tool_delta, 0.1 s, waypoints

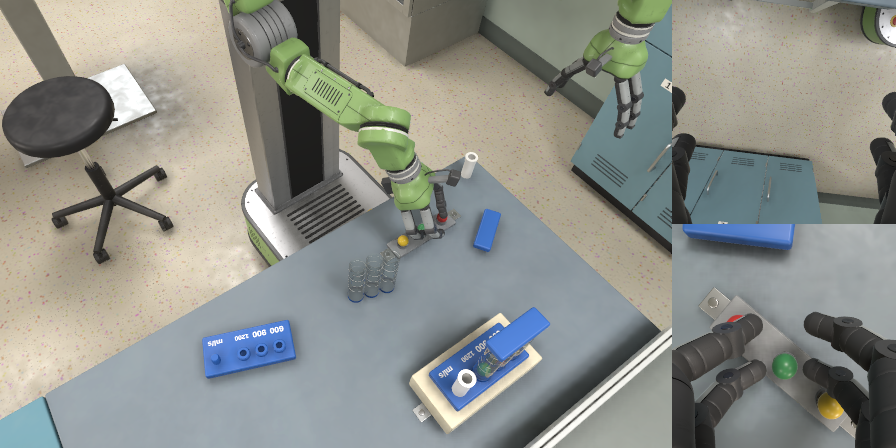R 185 816 548, 43 89 -11, -25 0 -97, 27, tips 18 -21 147, 18 21 147, -18 21 147, -18 -22 146. L 470 661 705, 0 100 -4, -64 3 76, 126, tips 18 74 147, 18 -74 147, -18 -74 147, -18 74 147. Camera 867, 0 83 56, 100 0 0

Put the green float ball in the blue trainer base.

R493500513500501500490t500505500i500495500m500495500r500505500 L500500500
